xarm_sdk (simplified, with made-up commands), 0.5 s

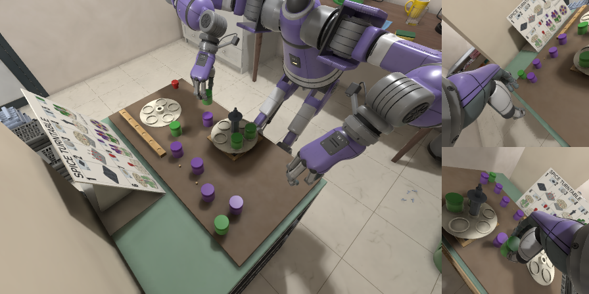R 443 -98 133, -1 0 -100, 94 34 -1, 34, tips 15 22 124, 23 71 126, 6 71 125, -10 41 58. L 526 359 204, 0 0 -100, -92 38 0, 50, tips 15 -14 124, 24 -79 125, 7 -79 125, -10 -40 66. Base. Camera 845 431 652, -41 -47 -79, -73 68 -3
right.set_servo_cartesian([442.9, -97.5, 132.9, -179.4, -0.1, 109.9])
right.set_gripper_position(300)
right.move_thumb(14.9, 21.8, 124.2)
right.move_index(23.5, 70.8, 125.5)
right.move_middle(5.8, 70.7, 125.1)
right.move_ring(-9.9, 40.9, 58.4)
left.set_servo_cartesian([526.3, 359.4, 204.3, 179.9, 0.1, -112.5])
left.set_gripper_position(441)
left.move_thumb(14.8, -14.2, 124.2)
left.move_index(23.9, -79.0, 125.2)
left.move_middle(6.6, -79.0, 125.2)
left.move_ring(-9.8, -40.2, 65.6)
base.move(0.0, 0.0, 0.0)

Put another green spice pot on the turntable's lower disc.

right.set_servo_cartesian([430.6, -16.5, 133.1, -179.8, -0.5, 68.5])
right.set_gripper_position(170)
right.move_thumb(15.9, 33.4, 122.2)
right.move_index(22.7, 64.0, 124.3)
right.move_middle(5.7, 65.9, 123.9)
right.move_ring(-10.0, 42.4, 55.5)
left.set_servo_cartesian([526.3, 359.7, 204.2, 179.9, 0.0, -112.5])
left.set_gripper_position(440)
left.move_thumb(14.9, -13.9, 124.2)
left.move_index(23.9, -78.3, 125.2)
left.move_middle(6.6, -79.1, 125.1)
left.move_ring(-9.9, -40.6, 64.9)
base.move(-0.2, 0.2, 0.0)
